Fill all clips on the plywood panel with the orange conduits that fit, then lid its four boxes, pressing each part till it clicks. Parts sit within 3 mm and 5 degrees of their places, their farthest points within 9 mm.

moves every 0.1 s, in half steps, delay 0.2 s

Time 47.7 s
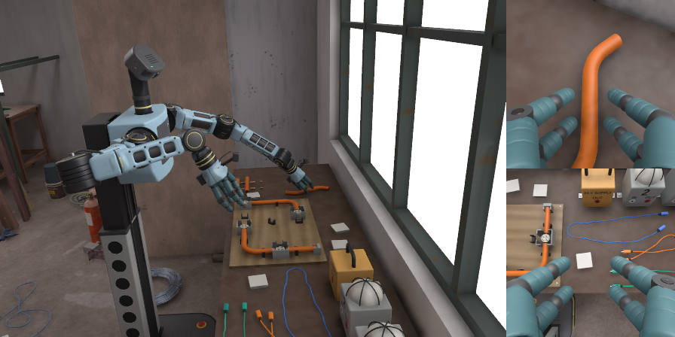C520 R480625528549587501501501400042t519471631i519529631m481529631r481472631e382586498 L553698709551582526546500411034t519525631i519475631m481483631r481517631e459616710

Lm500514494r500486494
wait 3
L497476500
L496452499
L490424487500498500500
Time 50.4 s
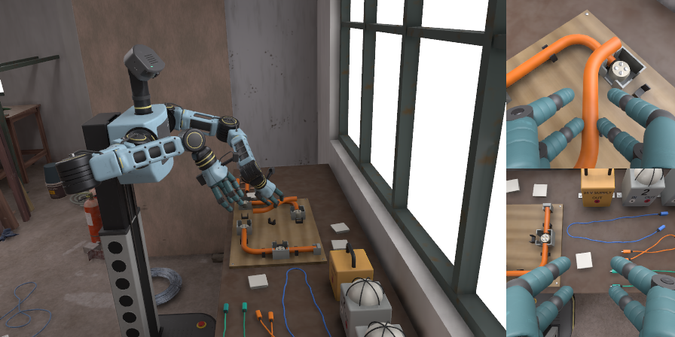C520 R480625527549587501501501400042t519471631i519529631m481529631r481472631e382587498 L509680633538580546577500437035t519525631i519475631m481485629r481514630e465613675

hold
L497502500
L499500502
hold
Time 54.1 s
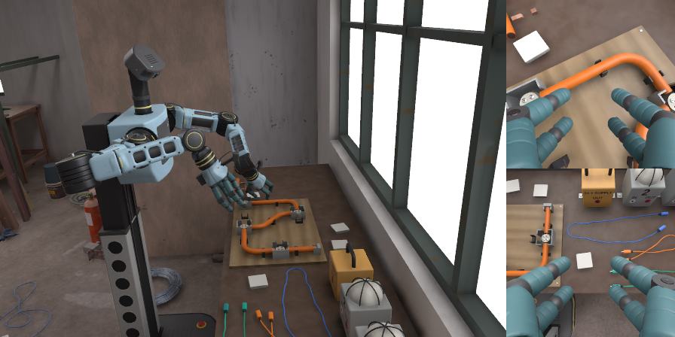C520 R480625528549587501501501400042t519471631i519529631m481529631r481472631e382587498 L499678663527582550589499455043t519530631i519471631m481471631r481528631e462610707

L466500634497476503500
L466500634497476503500
L467500633497476503500
L467500633496476502500
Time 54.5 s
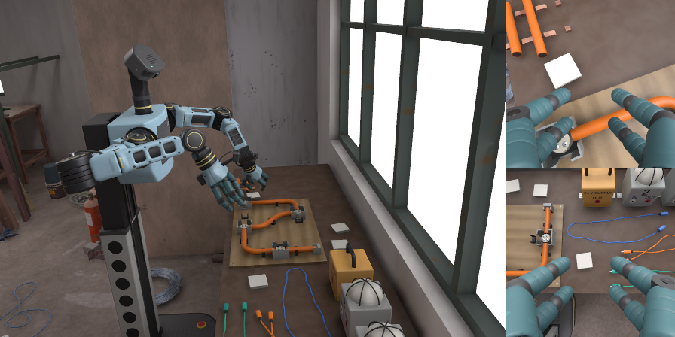C520 R480625528549587501501501400042t519471631i519529631m481529631r481472631e382587498 L493678686518584552595499468043t519530631i519471631m481471631r481528631e452608725

L468500631497476500500
L468500631497476500500
L467500630497478500500
L467502630496478502500
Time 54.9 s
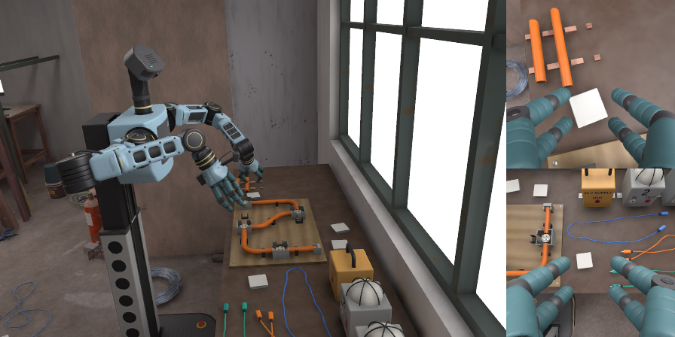C520 R480625528549587501501501400042t519471631i519529631m481529631r481472631e382587498 L488679709510585552598499482043t519530631i519471631m481471631r481528631e437605739

L467514623496478502500
L472528611497480500500
L478542578500486500500
L488544544
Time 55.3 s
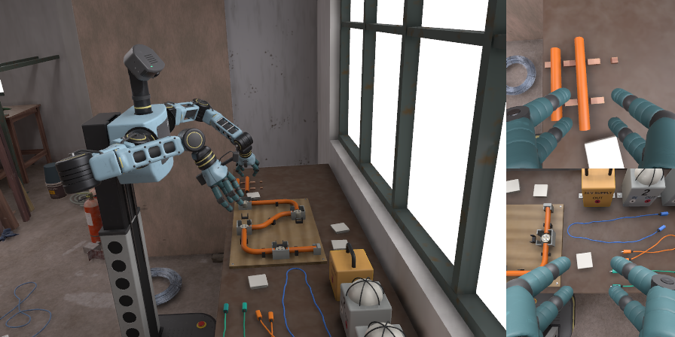C520 R480625528549587501501501400042t519471631i519529631m481529631r481472631e383587498 L483680731502587550600500496043t519530631i519471631m481471631r481528631e424602746

L495532516
L497516503
hold
hold
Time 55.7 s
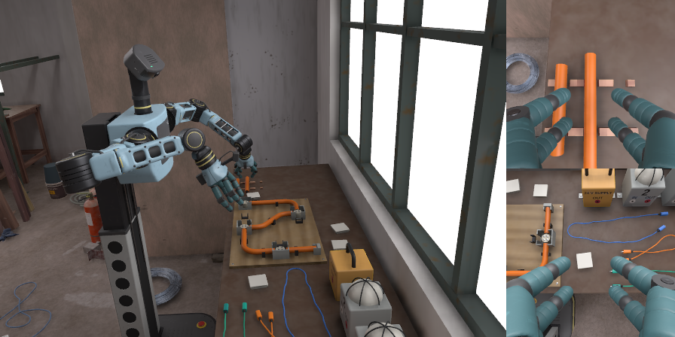C520 R480625528549587501501500400042t519471631i519529631m481529631r481472631e383587498 L481687739500587550600500500043t519530631i519471631m481471631r481528631e423603746

hold
L497516500t500499500i500501500r500499500
L497534500500498500500t500492498i500511498m500511498r500489498
L497544500t500496500i500503500m500503500r500497500e520508491
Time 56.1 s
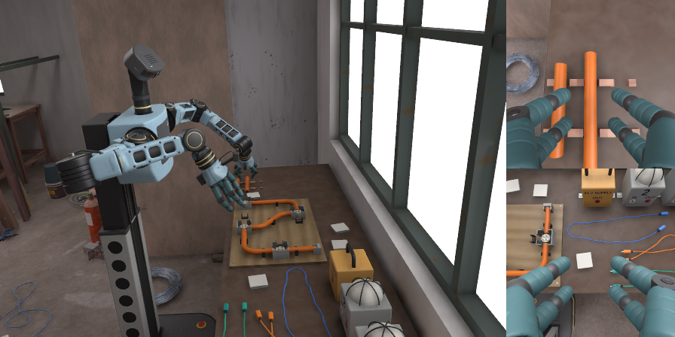C520 R480625528549587501501500400042t519471631i519529631m481529631r481472631e383587498 L481687739500586550600500500043t519530631i519471631m481471631r481528631e423604746

L497544500t500490497i500515496m500515496r500485496
L498536499498500499500t500501501i500498501m500498501r500503501
L497530500
L496518499
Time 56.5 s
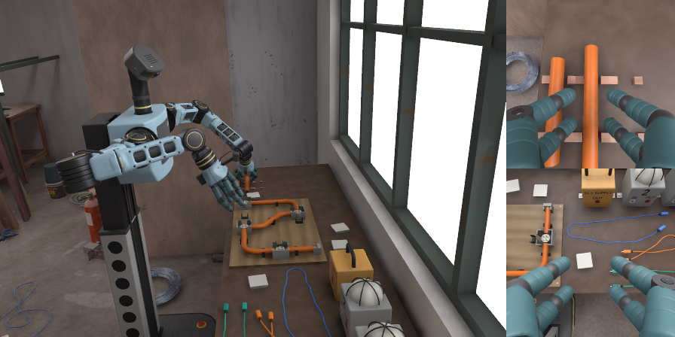C520 R480625528549587501501500400042t519471631i519529631m481529631r481472631e383586498 L481694739499586550600500501026t519522630i519480630m481480629r481519629e427605745

L497508500
hold
hold
Lm500508500r500491500
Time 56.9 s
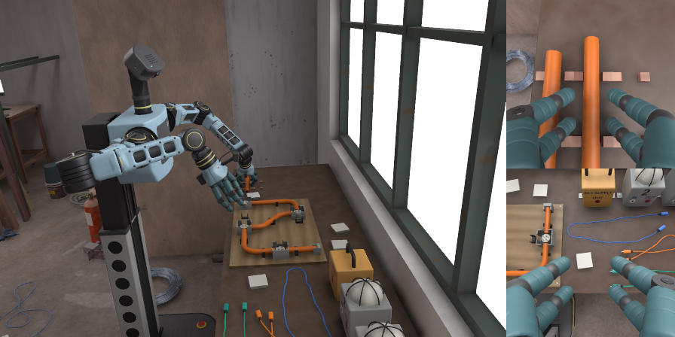C520 R480625528549587501501500400042t519471631i519529631m481529631r481472631e383586498 L480698739500587550600500501035t519525631i519475631m481475631r481525631e427606744

Lm500514497r500486497
Lm500515496r500485496
Lm500515495r500485495
Lm500514494r500486494
Lm500514494r500486494
